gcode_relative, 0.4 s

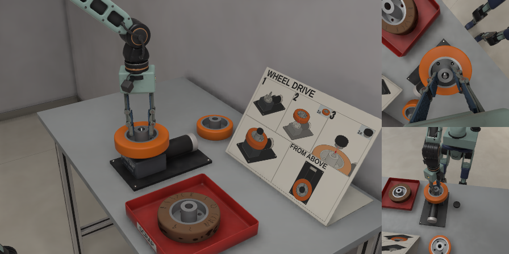R 559 -19 147, 1 0 -100, -93 37 -1, 41. Base. Camera 236 -1091 779, 36 79 -49, 91 -41 0

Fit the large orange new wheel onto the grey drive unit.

G91 G1 X0.1 Y0.0 Z-6.7 A0.0 B0.0 C0.0 S30.3
